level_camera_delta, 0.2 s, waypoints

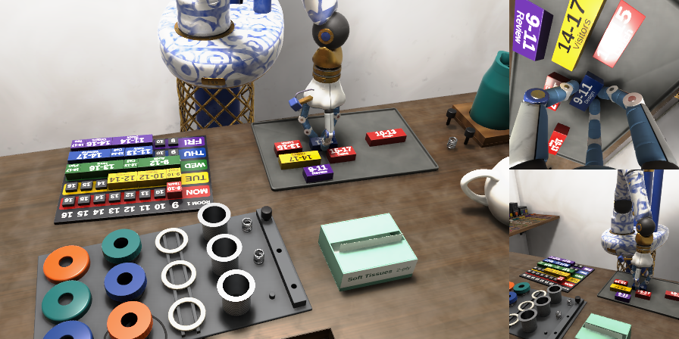R 161 681 885, 1 100 -9, -17 9 98, 25, tips 0 -34 147, 11 8 146, -12 8 147. Base. Camera 706, 1 66 75, 100 -1 0

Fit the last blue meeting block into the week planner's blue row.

R500500500500500500485t500506498i499497498m500497499 B500500500
